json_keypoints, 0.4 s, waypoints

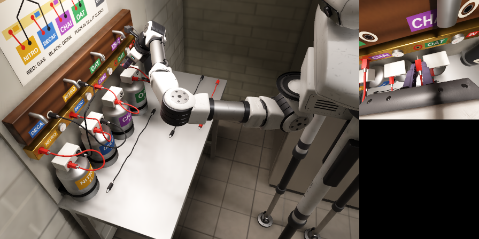R 899 -156 325, 65 0 -76, -1 -100 -1, 15. Base. Camera 357 671 987, 25 -64 -73, -95 -32 -4
{"arm": {"points": [820.7, -155.7, 416.4, 898.8, -138.3, 325.3, 898.4, -172.8, 324.9]}, "base": [0.0, 0.0, 0.000]}

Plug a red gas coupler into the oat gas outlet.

{"arm": {"points": [838.8, -163.3, 416.0, 917.2, -151.8, 325.4, 917.2, -171.8, 325.0]}, "base": [-0.2, 0.1, 0.000]}
